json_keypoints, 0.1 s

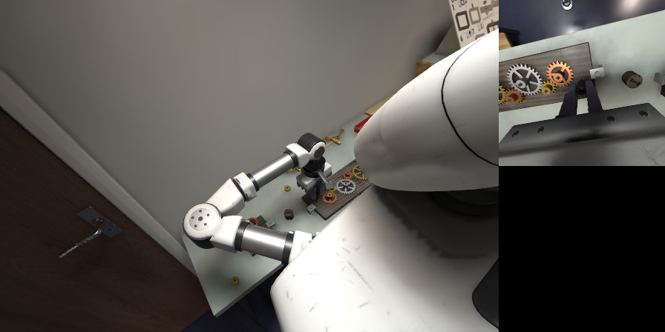R 523 -141 66, -1 0 -100, 4 100 0, 17. Base. Camera 148 202 746, 68 -26 -68, -56 -79 -26
{"arm": {"points": [524.0, -140.9, 186.0, 522.0, -159.7, 66.1, 523.6, -122.9, 66.0]}, "base": [0.0, 0.0, 0.000]}

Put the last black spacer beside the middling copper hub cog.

{"arm": {"points": [524.0, -140.9, 180.0, 522.4, -151.3, 60.1, 523.2, -131.3, 60.0]}}
